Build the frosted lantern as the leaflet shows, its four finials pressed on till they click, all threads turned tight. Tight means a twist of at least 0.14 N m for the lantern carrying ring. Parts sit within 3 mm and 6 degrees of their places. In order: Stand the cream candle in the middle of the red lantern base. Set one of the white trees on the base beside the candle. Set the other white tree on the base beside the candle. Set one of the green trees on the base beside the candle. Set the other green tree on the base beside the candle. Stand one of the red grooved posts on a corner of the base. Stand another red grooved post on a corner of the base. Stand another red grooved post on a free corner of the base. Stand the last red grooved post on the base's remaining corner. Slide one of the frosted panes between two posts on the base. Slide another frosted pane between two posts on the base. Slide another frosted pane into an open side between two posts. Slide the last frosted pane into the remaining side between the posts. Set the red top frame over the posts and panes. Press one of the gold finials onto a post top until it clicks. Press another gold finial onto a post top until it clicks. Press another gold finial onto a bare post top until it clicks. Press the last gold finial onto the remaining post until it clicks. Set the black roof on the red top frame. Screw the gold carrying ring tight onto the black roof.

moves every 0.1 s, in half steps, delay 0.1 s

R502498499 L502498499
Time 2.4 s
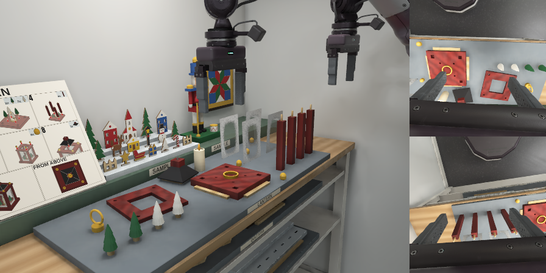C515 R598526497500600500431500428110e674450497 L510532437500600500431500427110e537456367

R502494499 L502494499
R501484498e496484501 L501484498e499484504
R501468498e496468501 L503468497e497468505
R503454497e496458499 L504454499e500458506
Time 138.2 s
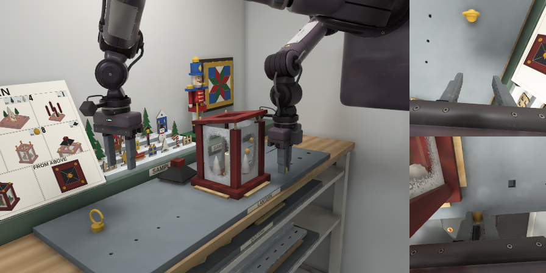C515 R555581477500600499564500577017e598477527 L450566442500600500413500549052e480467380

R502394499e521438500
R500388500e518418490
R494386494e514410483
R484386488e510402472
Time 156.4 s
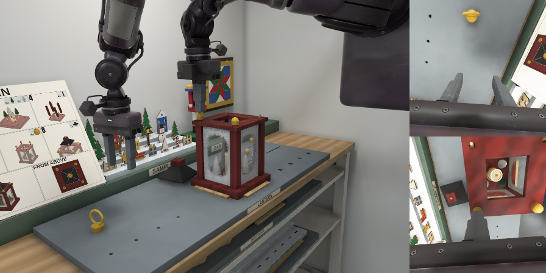C515 R497540473500600500577500436000e568449493 L450566442500600500413500549052e480467380

R502516501
R504522501
R504530501
R504536501
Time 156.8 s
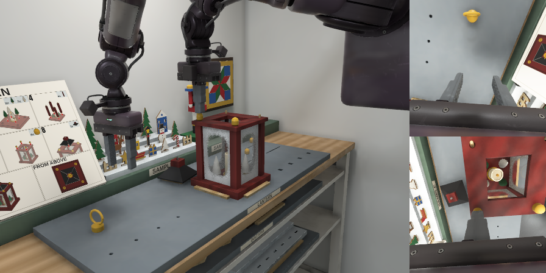C515 R497540473499600500577501436000e567450493 L450566442500600500413500549052e480467380

hold
R507534502
R507520502
R508508500
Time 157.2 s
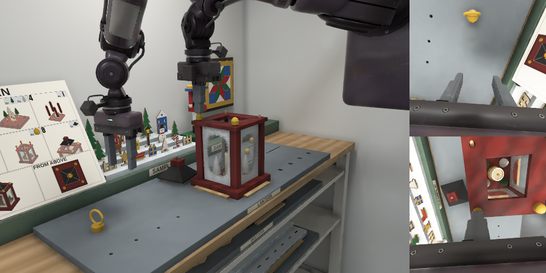C515 R496540473498600500577501436000e567450493 L450566442500600500413500549052e480467380

R506504500
hold
hold
hold
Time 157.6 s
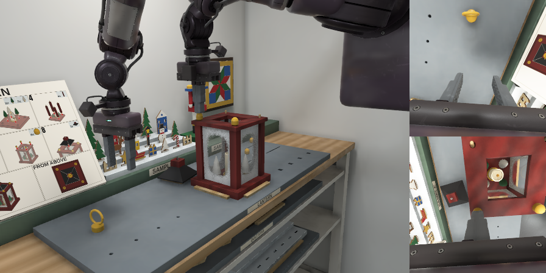C515 R496540473500600500577500436000e567450493 L450566442500600500413500549052e480467380

hold
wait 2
R504506499
R504514499e496504495
R504522501
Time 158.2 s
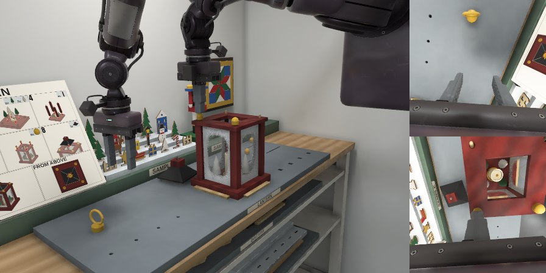C515 R496540473499600500577501436000e567450492 L450566442500600500413500549052e480467380

R506534500
R506544500
R506546500
R507542502
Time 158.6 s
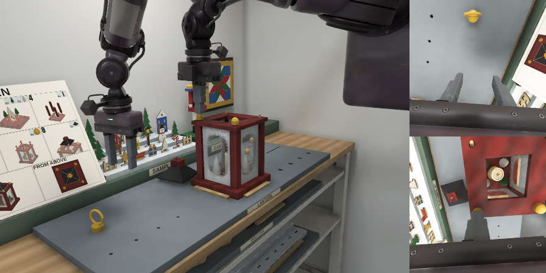C515 R496540473498600500576502435000e567450492 L450565441500600500413500549052e480467380

R507526502
R506508500
R506504500
hold
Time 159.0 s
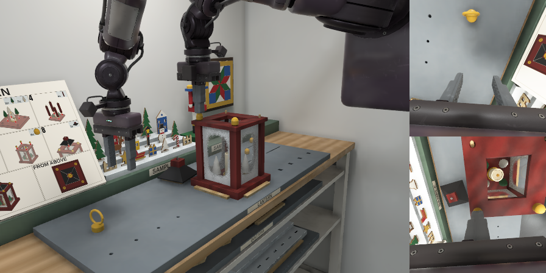C515 R496540473500600500577500436000e567450492 L449566442500600500413500549052e480467380

hold
R508504498
hold
hold
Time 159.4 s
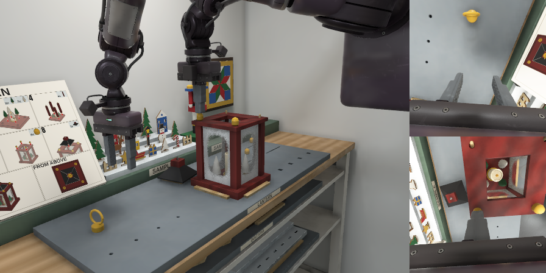C515 R497540473500600500577500436000e568450492 L450566442500600500413500549052e480467380

hold
R504480501500500500538
R508454506
R517444522
R530456543
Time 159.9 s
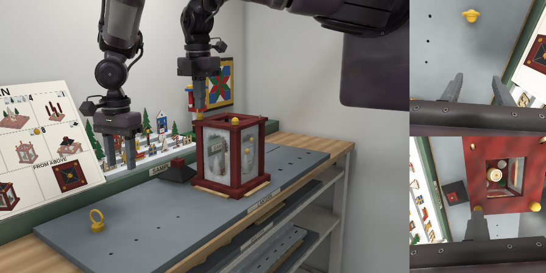C515 R497534474500600500577500436000e570445493 L450566442500600500413500549052e480467380

R545486570e540486540
R555518590e546498553
R559536597
R559544597
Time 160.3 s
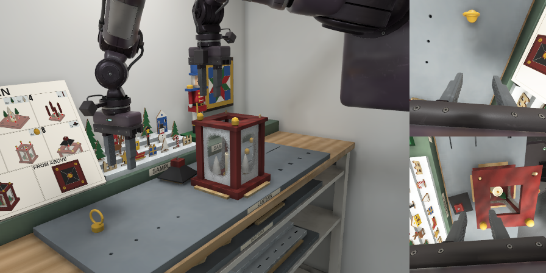C515 R507533490499600500577500436038e581444505 L450566442500600500413500549052e480467380

R561546596
R561548596
R559550595
R558556593e538540543
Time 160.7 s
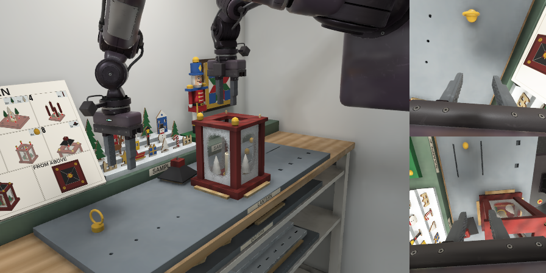C515 R519544512500600500577500436038e592449516 L450566442500600500413500549052e480467379

R554564588e534556544
R551574583e529566539
R545584572e522568531
R539592559e511574524
